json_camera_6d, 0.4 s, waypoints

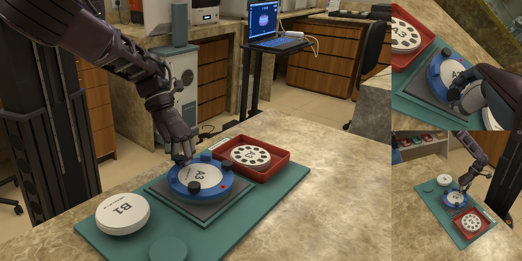R -34 62 686, -1 89 46, 63 37 -69, 15, tips 7 25 104, 21 52 105, 6 54 104, -9 36 47, -18 35 42. Base. Camera 427, 0 -89 -45
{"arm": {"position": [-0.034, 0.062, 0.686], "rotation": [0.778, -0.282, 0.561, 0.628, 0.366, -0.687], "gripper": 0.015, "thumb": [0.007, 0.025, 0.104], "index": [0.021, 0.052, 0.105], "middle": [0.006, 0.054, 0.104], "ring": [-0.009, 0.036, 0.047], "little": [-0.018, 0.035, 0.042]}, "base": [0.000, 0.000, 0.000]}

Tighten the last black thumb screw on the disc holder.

{"arm": {"position": [-0.034, 0.062, 0.685], "rotation": [0.818, -0.255, 0.516, 0.576, 0.378, -0.725], "gripper": 0.001, "thumb": [0.023, 0.053, 0.092], "index": [0.018, 0.040, 0.101], "middle": [0.005, 0.042, 0.099], "ring": [-0.009, 0.036, 0.046], "little": [-0.018, 0.035, 0.042]}, "base": [0.000, 0.000, 0.000]}
